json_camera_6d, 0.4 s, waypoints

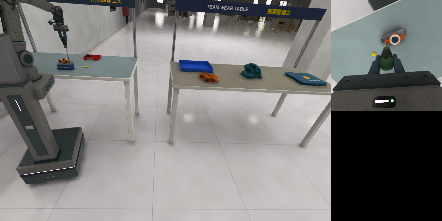R -917 -637 1503, -7 83 55, -97 -18 15, 31. Base. Camera 1476, 6 -83 -55
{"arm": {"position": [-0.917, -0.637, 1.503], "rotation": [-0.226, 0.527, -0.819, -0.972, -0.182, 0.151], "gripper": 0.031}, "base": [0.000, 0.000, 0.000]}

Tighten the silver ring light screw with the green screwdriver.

{"arm": {"position": [-0.919, -0.638, 1.504], "rotation": [0.623, 0.467, -0.627, -0.779, 0.298, -0.552], "gripper": 0.022}, "base": [0.000, 0.000, 0.000]}
